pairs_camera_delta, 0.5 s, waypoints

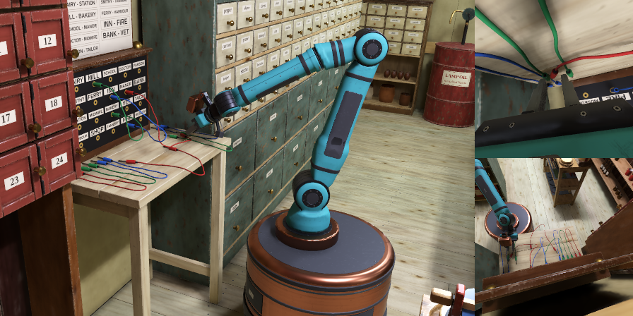R -184 -110 2020, -66 42 63, -56 28 -78, 27. Camera 678, 4 -93 -36

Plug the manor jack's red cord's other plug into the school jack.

position x=-30 y=+14 z=+20 rotation rx=-0.2 ry=+4.0 rz=+1.7 grip=-3
